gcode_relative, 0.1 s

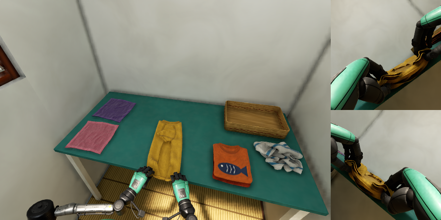R 612 -24 805, 69 41 -59, 51 30 81, 1, tips 17 45 120, 21 61 125, 3 62 125, -12 59 122, -27 60 109. L 607 100 805, 78 -21 -58, -56 15 -81, 1, tips 16 -45 120, 21 -60 124, 4 -62 124, -13 -60 121, -28 -61 109. Base. Camera 172 -152 1651, 74 26 -62, 30 -95 -4

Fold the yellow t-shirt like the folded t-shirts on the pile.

T1 G91 G1 X-0.2 Y0.2 Z1.5 A-0.3 B0.9 C0.0 S0.0
T1 M100 (index) -0.3 -1.0 -0.3
T2 G91 G1 X0.2 Y0.1 Z1.5 A0.2 B1.0 C0.0 S0.0
